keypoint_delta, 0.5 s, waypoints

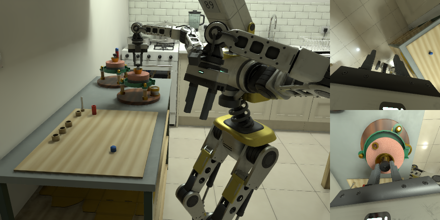R -154 360 1639, 0 100 -1, 99 0 13, 27. L 89 281 698, -24 95 -19, -63 0 77, 50. Base. Camera 575, 1 37 93, 100 -2 0

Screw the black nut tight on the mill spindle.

R499502502535500522466500478 L500500500 B500500500
